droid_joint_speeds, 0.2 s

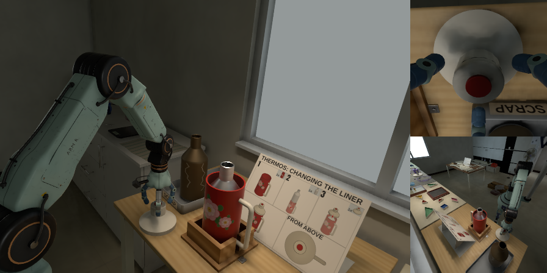R joints -4 27 106 0 38 -35, 454 38 87, -1 1 -100, 77 64 0, 82, tips 0 -49 147, 42 24 146, -42 25 147. Torso joints 228. Camera -229 -529 700, 82 46 -35, 52 -85 7

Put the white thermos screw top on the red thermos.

[0.00, 0.06, 0.01, 0.00, -0.07, 0.00, 0.42, 0.000, 0.000, 0.000, 0.000, 0.000, 0.000, 0.000, 0.000, 0.000, 0.000]
